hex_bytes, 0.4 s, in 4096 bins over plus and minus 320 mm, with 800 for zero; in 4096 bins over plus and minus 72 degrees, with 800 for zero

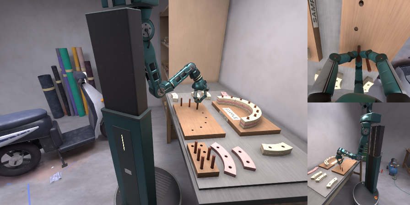R 294 462 965, 0 100 0, -97 0 24, 5, tips 0 -11 151, 10 6 151, -9 5 151. Base. Camera 573, -2 43 90, 100 5 0

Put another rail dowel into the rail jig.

7FF800833800800800EB2800800800800800800800800800800800800
